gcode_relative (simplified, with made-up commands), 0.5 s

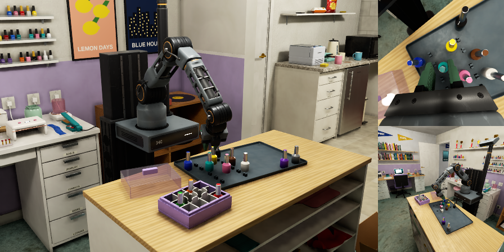R 464 -8 113, -51 26 -82, 46 89 0, 29. Base. Camera 1461 -971 622, -72 62 -30, 65 76 0

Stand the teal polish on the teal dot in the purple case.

G91 G1 X-0.7 Y0.0 Z-28.9
